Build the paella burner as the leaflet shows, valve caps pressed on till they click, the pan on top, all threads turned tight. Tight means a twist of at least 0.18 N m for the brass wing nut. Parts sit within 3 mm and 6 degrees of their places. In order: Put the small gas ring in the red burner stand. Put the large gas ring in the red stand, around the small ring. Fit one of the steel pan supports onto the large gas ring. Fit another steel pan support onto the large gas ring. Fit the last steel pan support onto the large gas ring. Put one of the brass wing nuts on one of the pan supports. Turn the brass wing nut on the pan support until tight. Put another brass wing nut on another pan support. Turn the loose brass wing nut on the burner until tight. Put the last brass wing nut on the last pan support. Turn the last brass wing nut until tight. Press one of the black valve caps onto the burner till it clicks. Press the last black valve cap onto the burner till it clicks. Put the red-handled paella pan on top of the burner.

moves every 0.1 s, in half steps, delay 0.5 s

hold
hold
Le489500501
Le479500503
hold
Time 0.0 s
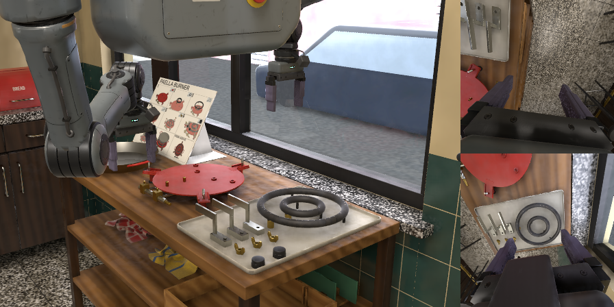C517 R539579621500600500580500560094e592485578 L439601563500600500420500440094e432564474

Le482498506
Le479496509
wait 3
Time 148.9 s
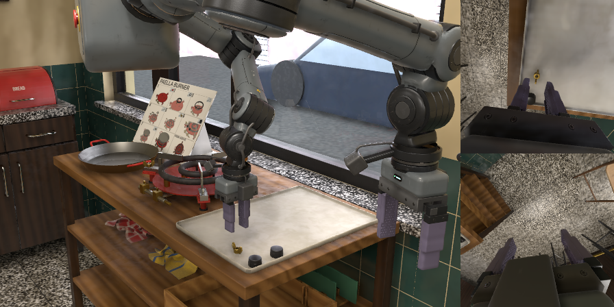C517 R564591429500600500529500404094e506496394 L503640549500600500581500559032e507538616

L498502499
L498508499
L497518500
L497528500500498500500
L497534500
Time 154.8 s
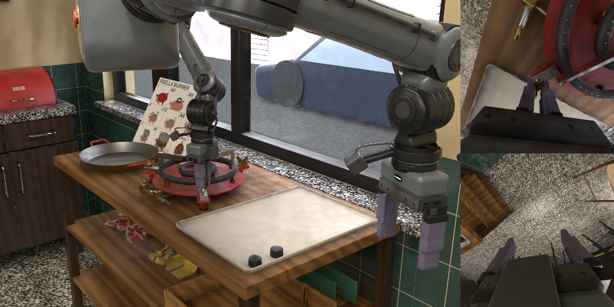C517 R564591429500600500529500404094e506496394 L480635615500600499554500584016e456518671

L500510500
L500510500
L500508500
L500508500
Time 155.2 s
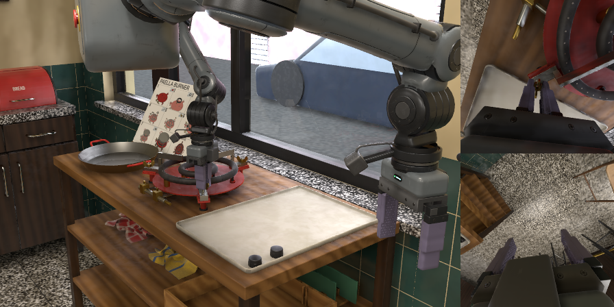C517 R564591429500600500529500404094e506496394 L480637615500600499554501584016e457519670

L500500500
hold
hold
hold
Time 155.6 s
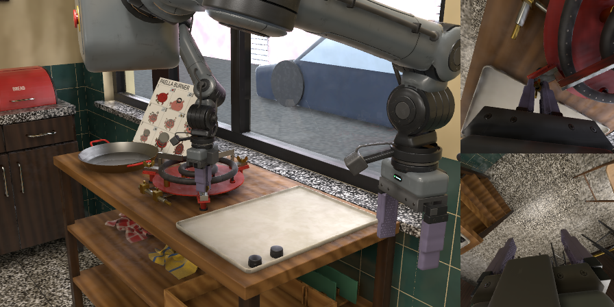C517 R564591429500600500529500404094e506496394 L480639615500600499554500584016e457520670

hold
hold
hold
L500500500500510500500
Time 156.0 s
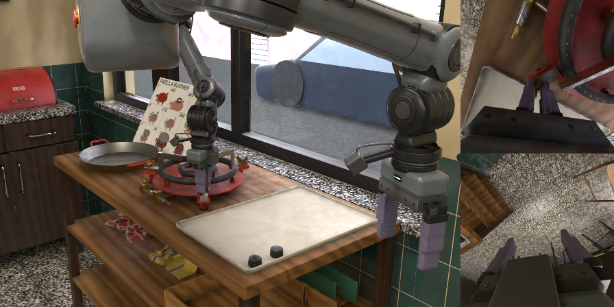C517 R564591429500600500529500404094e506496394 L480639615500600499554500584016e457520670

L500500500500524500500
L500500500500552500500e500504497
L500500500500580500500
L500500500500592500500
L499500502500596500500e498502499
L499500502500598500500
L499500502500598500500
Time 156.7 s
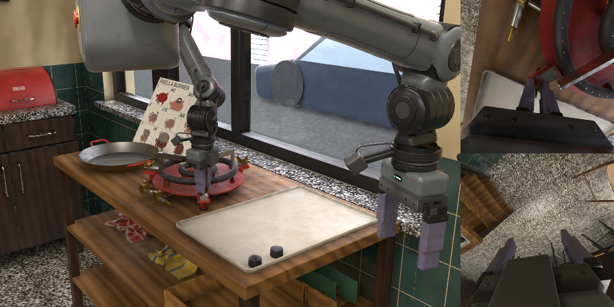C517 R564591429500600500529500404094e506496394 L480639615500600500571500571016e457521670

L499500502500600500500e500504497
L499502502500600500500
L499502502500598500500e498504499
L499502502500598500500
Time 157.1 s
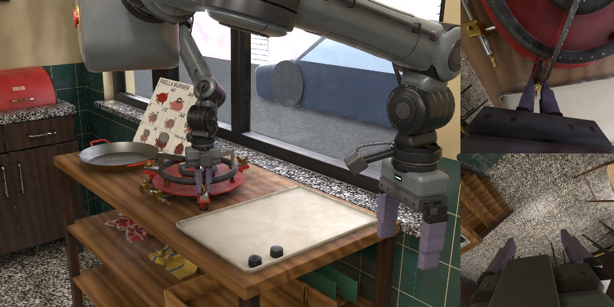C517 R564591429500600500529500404094e506496394 L480639615500600499599500516016e457520670

L499502502500598500500
L499502502500592500500e496504499
L497502500500570500500
L497502500500544500510
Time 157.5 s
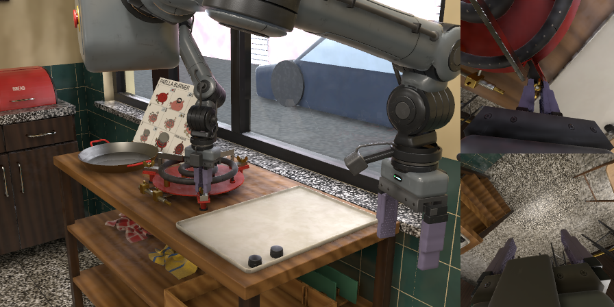C517 R564591429500600500529500404094e506496394 L480639615499600500583500444016e458520670

L497502500500522500506
hold
hold
hold
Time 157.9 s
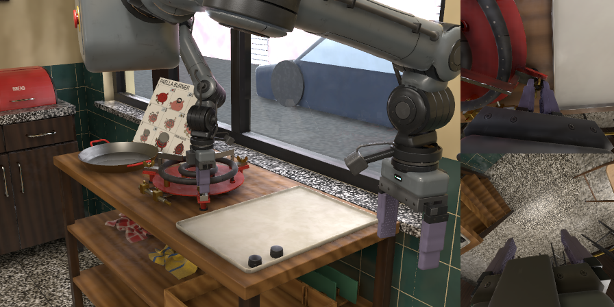C517 R564591429500600500529500404094e506496394 L480639615500600500528500404016e458521670

L501500498
L501498498
L500494500
L502486501
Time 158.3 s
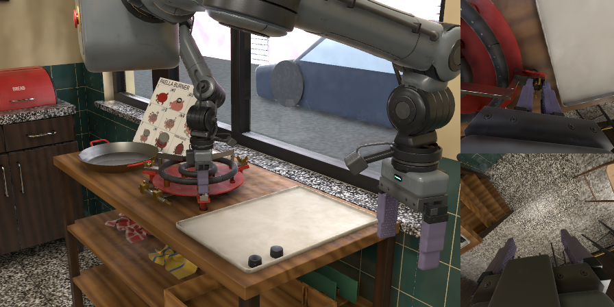C517 R564591429500600500529500404094e506496394 L479640615500600500513500401022e458521670

L503476500502500501500
L504470493504500501478
L504480480512500502500
L504492470519500503500
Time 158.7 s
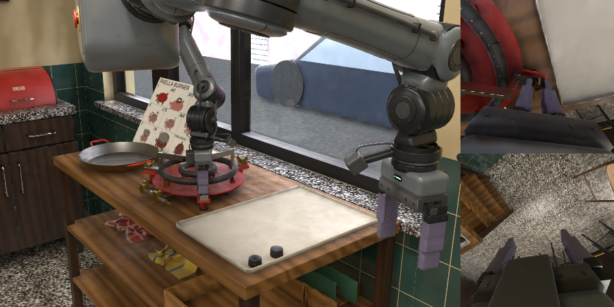C517 R564591429500600500529500404094e506496394 L479639615500600500513500401022e458521670

L506498474517500501500
L504498483512500502500
L499500494507500501500
hold
